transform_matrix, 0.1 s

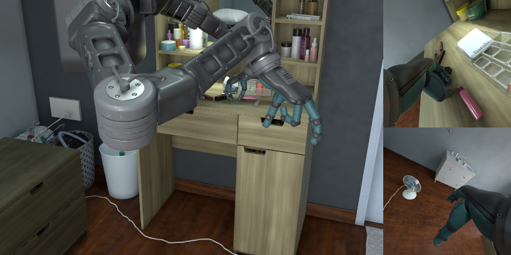R 466 -296 1033, 0 0 -100, 83 -56 0, 96, tips 15 -12 123, 23 106 124, 6 106 125, -10 40 66. L 352 659 764, -1 1 -100, 98 -21 -1, 17, tips 14 -33 123, 23 -67 125, 6 -63 124, -10 -40 64. Base. Camera 342 -1190 1417, -9 91 -40, 100 10 0
right matrix: 0.560 0.828 0.001 0.466 0.828 -0.560 0.002 -0.296 0.003 0.000 -1.000 1.033; gripper: 0.096; thumb: 0.015 -0.012 0.123; index: 0.023 0.106 0.124; middle: 0.006 0.106 0.125; ring: -0.010 0.040 0.066
left matrix: 0.213 0.977 -0.010 0.352 0.977 -0.213 0.009 0.659 0.006 -0.011 -1.000 0.764; gripper: 0.017; thumb: 0.014 -0.033 0.123; index: 0.023 -0.067 0.125; middle: 0.006 -0.063 0.124; ring: -0.010 -0.040 0.064
base: 0.000 0.000 0.000

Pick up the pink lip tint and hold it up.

right matrix: 0.560 0.828 0.001 0.466 0.828 -0.560 0.001 -0.298 0.001 0.001 -1.000 1.034; ring: -0.010 0.040 0.067
left matrix: 0.219 0.976 -0.005 0.352 0.976 -0.219 0.000 0.656 -0.001 -0.005 -1.000 0.760; gripper: 0.001; thumb: 0.016 -0.042 0.121; index: 0.022 -0.059 0.124; middle: 0.006 -0.060 0.123; ring: -0.010 -0.040 0.061
